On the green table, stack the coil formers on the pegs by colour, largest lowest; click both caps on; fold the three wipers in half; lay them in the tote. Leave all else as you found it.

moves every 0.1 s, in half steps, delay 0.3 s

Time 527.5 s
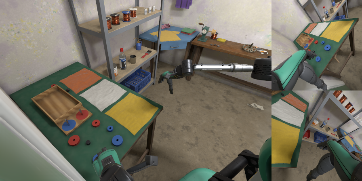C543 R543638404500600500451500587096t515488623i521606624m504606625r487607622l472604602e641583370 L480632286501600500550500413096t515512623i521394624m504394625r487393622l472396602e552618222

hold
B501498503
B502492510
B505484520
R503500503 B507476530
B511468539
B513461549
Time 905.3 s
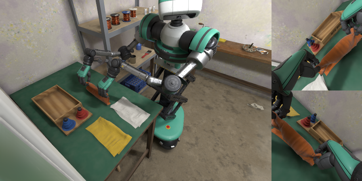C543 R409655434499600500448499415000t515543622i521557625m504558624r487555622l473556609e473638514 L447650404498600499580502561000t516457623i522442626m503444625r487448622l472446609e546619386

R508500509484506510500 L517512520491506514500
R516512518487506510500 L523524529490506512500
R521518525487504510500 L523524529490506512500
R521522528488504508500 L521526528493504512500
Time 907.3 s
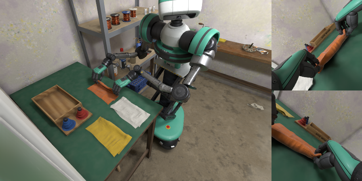C543 R423667452476593472439463430000t515543622i521557625m504558624r487555622l473556609e509650538 L463667424467593482581537545000t516457623i522442626m503444625r487448622l472446609e562633384

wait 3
Rt502507498i499493498l500501500 L500498500t500490496i499508497m501503499r500499500l500499500
R500498500t501500500i499498499m500501500r500503500l500504500 L502498501t500497498i499505498m501501499r500497500l500497500
R503496503t500488502i500507500m500507501r500509500l500507500 L502496504t499511501i499496499m500494500r500492499l500492500
R505494507t500490502i500504500m500503501r500507500l500506500 L505494507t499509502i500499500m500498501r500493500l500494500
R508494509t500486502i500509501m500507501r500509500l500508500 L508494509t499514502i500492501m500493501r500491500l501493500
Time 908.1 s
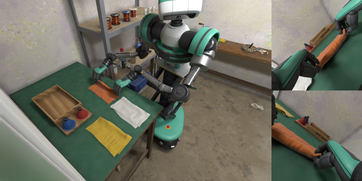C543 R424667453476593472438463431000t515543622i521557625m504558624r487555622l473556609e511650539 L463667425467593482581537545000t516457623i522442626m504443625r487448622l472446609e562633384

R508494509t500494501i500503501m500502500r500504500l500505500 L508494509t499506501i500497501m500497501r500495500l500495500
R508494509t500492500i500507500m500507500r500507500l500508500 L508494512t500508500i500493500m500492500r500492500l500492500
R510494510t500490500i500509500m500509500r500509500l500510500 L508494512t500511500i500489500m500489500r500489500l500490500
R508496512501500498500r500508500 L508496512501502498500r500490500l500490500
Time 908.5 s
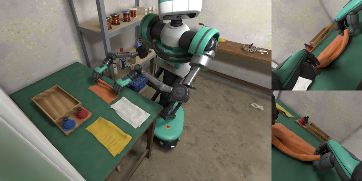C543 R425667454476593472438463431016t515532624i521563625m504563625r487563621l473564609e512649540 L464667426467593482581537545013t515467624i521439625m504439626r487439621l473438609e562634384

R508498512505500497500 L508498512504502495500l500493500
R510500513509502492500 L511500515505502491500e494496501
R514500517510502490500e500500500 L513500519506502487500
R515498520510502490500 L515498520506502487500
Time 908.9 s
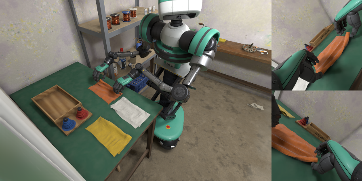C543 R426666456476593472438463431037t515521624i521573625m504573625r487573622l473576610e513649542 L466666428468593483582537544036t515479625i521427626m504427626r487427621l473427610e562634385

R515496520513502490500 L513496519507502488500
R508486509512500492500 L507488511507500488500
R500478500509498492500 L499478502506498489500
R495474493506496492500 L494472495505496491500
